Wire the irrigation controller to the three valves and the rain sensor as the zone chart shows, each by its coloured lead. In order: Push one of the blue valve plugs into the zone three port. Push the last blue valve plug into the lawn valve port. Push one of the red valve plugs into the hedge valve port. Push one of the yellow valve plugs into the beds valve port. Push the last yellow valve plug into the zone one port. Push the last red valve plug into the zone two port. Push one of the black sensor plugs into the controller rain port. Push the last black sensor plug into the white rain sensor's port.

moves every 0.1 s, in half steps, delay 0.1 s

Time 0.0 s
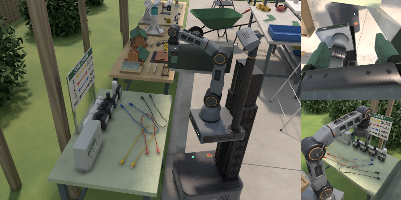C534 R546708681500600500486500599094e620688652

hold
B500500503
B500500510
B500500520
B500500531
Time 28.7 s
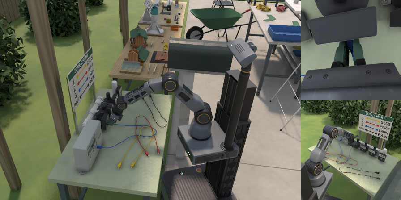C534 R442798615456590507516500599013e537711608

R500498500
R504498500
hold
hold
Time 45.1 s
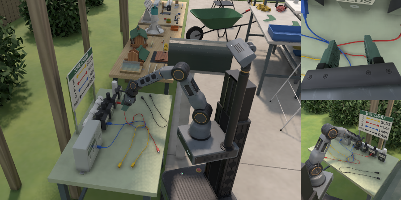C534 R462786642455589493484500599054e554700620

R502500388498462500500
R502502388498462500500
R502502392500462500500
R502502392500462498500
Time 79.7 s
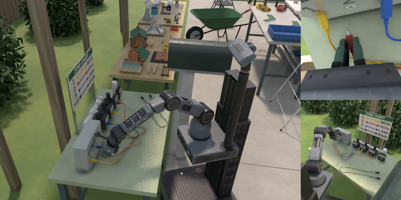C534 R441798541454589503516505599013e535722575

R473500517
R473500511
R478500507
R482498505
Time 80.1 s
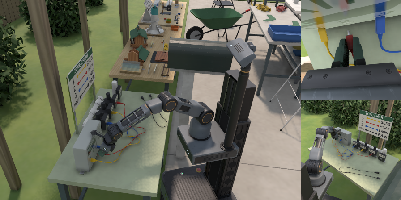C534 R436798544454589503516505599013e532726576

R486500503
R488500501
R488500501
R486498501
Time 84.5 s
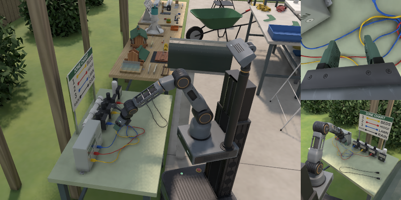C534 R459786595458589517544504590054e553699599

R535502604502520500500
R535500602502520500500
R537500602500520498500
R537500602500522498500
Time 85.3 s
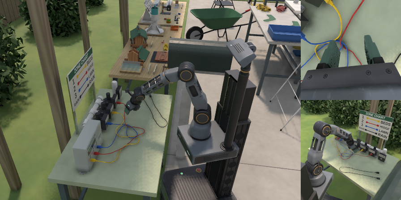C534 R475786639465589529568502573054e562695611

R537502602502520498500
R535502602502520498500
R535500602500520498500
R537500602500518498500
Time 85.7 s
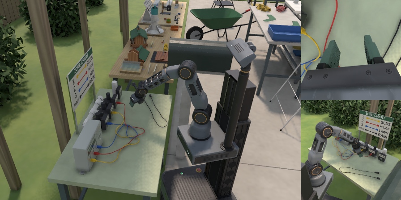C534 R483787661471589535578501562054e563695617

R537502602502518500500
R537508600502516500500
R537514598502516498500
R535520592502514498500
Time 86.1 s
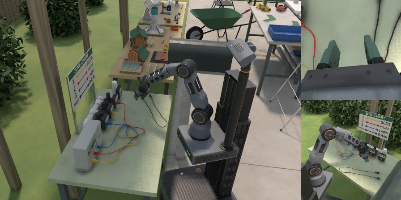C534 R491787683476589538586501552054e562697625

R532528582502512500500
R527530567500510500500
R521528555500506500500
R516524543
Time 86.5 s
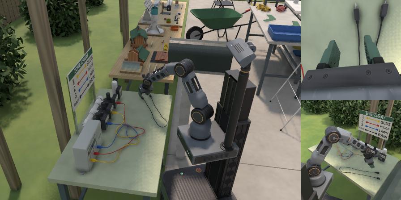C534 R498793700480589540590500544054e560700633

R512518531502502500500
R507510516
hold
hold
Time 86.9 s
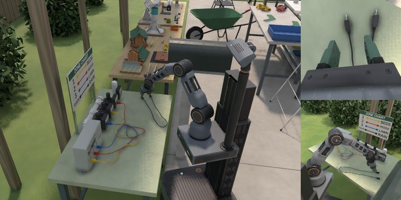C534 R500797707481589541591500542054e559703638

R494512506500500500469
R487526513
R481540519
R481544523
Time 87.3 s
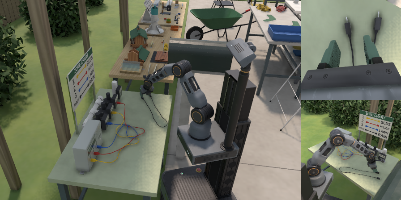C534 R499801709481589541591500542047e558705639

R483542521
R487534517
R491526512
R496518508
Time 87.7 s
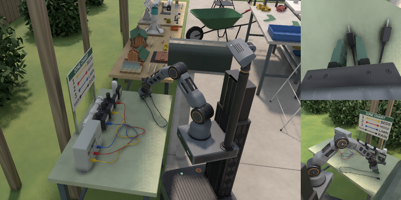C534 R495809713481589541591500542023e553711645

R498510506
hold
R500500500
R500498500500500500477
hold
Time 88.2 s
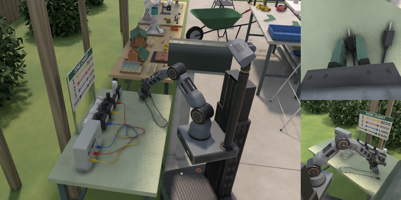C534 R495811714481589541591500542023e551713646

hold
hold
hold
hold
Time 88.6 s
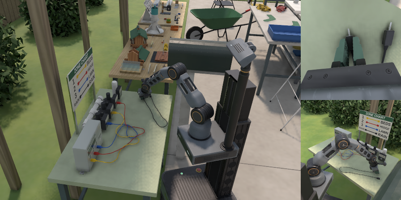C534 R495811714481589541591500542013e552713646

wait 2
R498482492
R495460482500498500500
R490438467500492500500
R486428453500488500500
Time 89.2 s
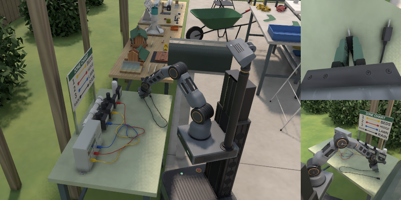C534 R494805712480589541590500543013e553711644

R481428433500484500500
R480440415500484500500
R477462403498482500500
R475482395498480500500
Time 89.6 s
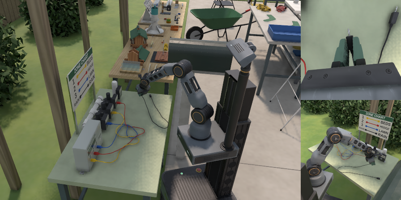C534 R490791696476589539585500553013e558702634

R474496390500480500500
R476502391500480500500
R476504391498478500500
R476504391498478500500
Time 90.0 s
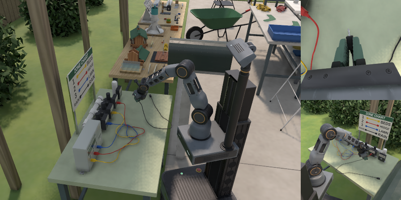C534 R485790674470589535576500565013e561697623

R476504389500476500500
R476504391500476500500
R476504391500476500500
R476504391498478500500
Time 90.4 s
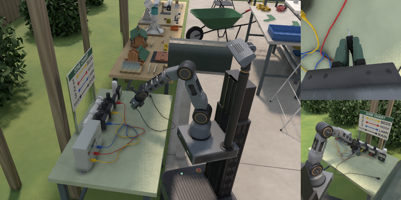C534 R480791650465589529564500577013e562695616

R476504389498478500500
R476502389500476500500
R476502389500476500500
R476504389498478500500
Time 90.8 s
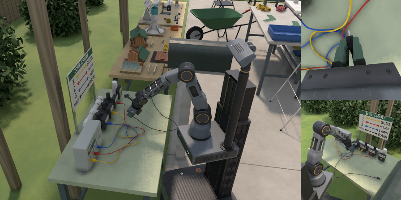C534 R474791627460589523550499587013e561695609

R474504390498478500500
R474504390498478500500
R476502389500478500500
R478502391500480500500
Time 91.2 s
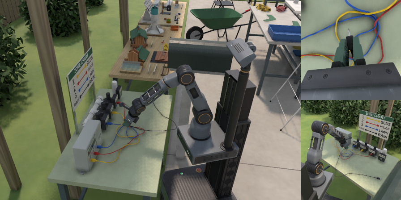C534 R469792603457589516535500594013e558696602

R476502391498480500500
R474506392498482500500
R463510400500484502500
R454512416500486502500
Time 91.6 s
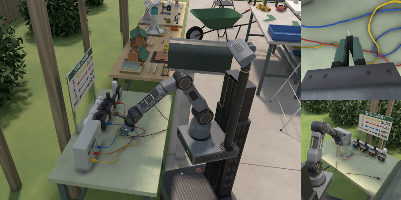C534 R464793580456589510522500598013e554699595

R447516443498490500500
R446520469498494500500
R452518490
R464514500
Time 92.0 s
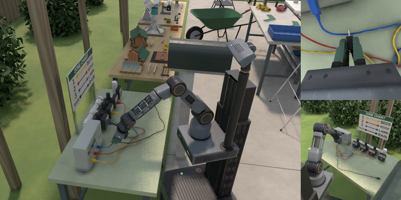C534 R453797569455589507516500599013e545706589

R480506503
hold
hold
hold
R494500506
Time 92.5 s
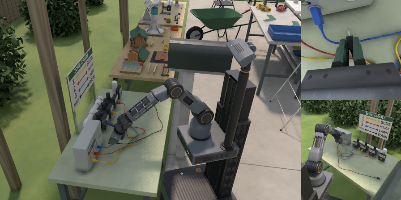C534 R449798569455589507516500599013e541710588

R487500509
R481498513
R479496515
R475496517
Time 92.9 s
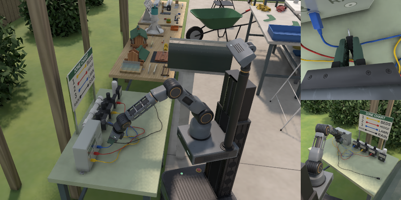C534 R447798571455589507516500599013e540711589

R473498517
R473500513
R476498509
R482500505
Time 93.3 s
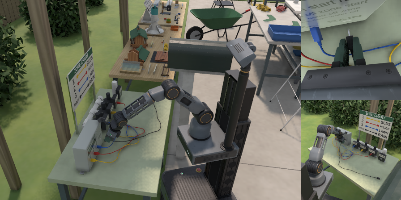C534 R441797574455589507516500599013e537713590

R486500503
R488500501
R488500501
R486500503
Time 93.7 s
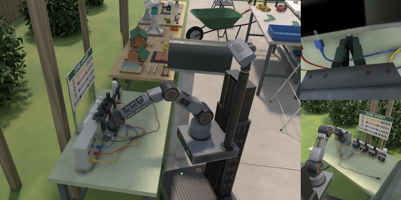C534 R438797575455589507516500599013e535716590

R482500503
R482500503
R482500503
R476500503502500504500
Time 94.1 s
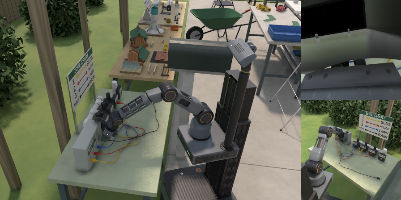C534 R437797575456590507516500599013e533717590

R474500505
R476500503
hold
hold
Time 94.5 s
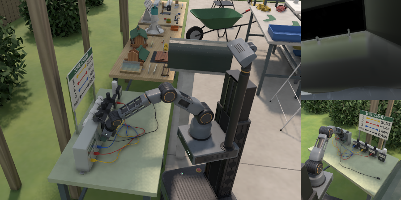C534 R435797575456590508516499599013e532719590

R488500501
R496500500
R500500500
R502500500
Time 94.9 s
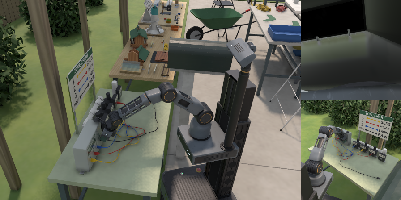C534 R435797575455589508516500599013e533718590

R504498500
hold
hold
R502498500500500500500
hold
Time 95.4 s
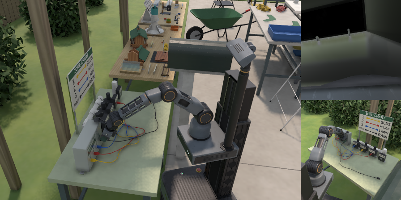C534 R435797575454589507516500599013e533717590

hold
hold
R500500500
hold
hold
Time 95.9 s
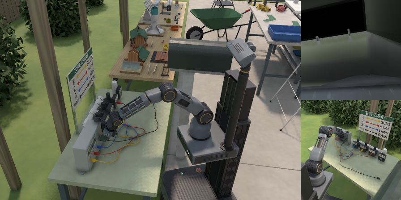C534 R435797575454589507516500599013e533717590

hold
R502500500500500500515
hold
hold
hold
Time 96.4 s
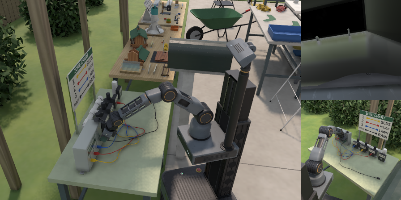C534 R436798575455589507516500599021e533717590

hold
R508488498
R524470499500500500526
R544454508500504500500
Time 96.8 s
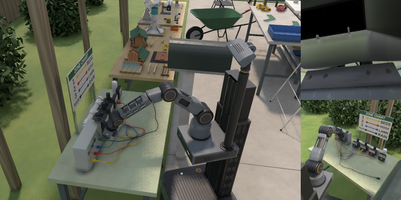C534 R437796575454589507516500599032e534716590

R559446527500508500500
R563456553500512500500
R560472579500516498500
R555490595500520498500
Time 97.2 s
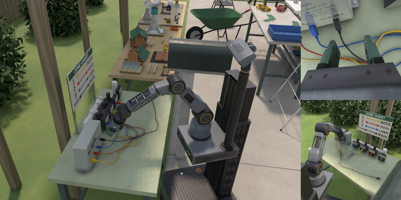C534 R449786583455589510522500598054e545705594

R551498601500524500500
R549502603500524500500
R549502605500524498500
R549502603500526498500
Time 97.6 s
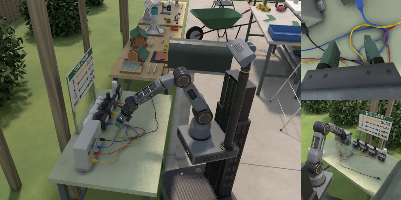C534 R460786604457589517537500593054e553699601

R549502603500526500500
R549502601502526500500
R549500603502528498500
R549500603500528498500
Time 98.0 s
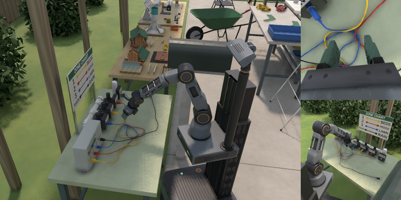C534 R470786626461589525554500584054e560695607

R549502601500528500500
R549502601500528500500
R549502601500528500500
R549502603500528498500
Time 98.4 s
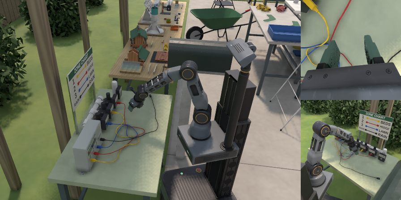C534 R481786647467589532570501571054e565693612

R551500603502528498500
R549500601502528500500
R549500601502528500500
R547500601500526500500
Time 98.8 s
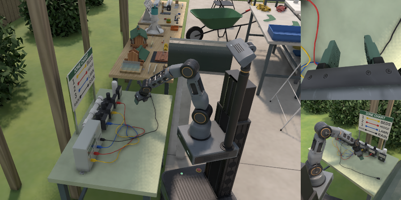C534 R492786668474589538583500555054e567693617

R549500601500524500500
R549504601500524500500
R549510601502524498500
R547520595502522498500
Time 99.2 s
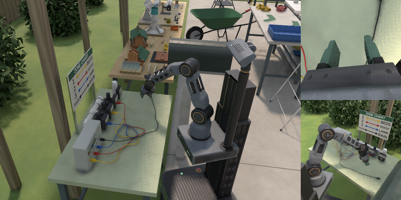C534 R502787690482589541592501539054e567695624

R546526586500518500500
R540528574500516500500
R533530562502512500500
R526528547502506500500
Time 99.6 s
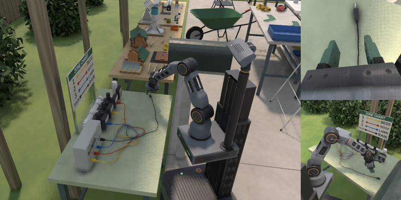C534 R512793707488589543596500527054e565698633

R520522535
R511512521
R504506508
R500500502
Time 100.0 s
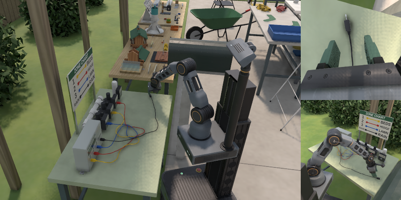C534 R515797714488589544597500526054e565701639

hold
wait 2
R496512508500502500469
R489526515
R485540523
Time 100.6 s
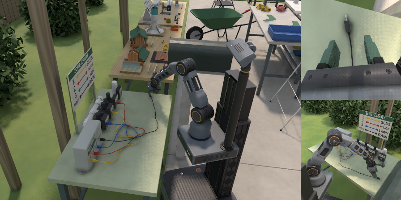C534 R515797714488589544597500525054e564702639

R485544525
R489542523
R491536520
R493526514
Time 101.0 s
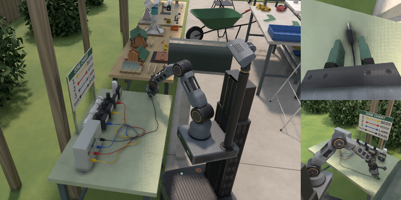C534 R512806719489589544597500525028e559708646

R496518508
R498508504
R500502502
hold
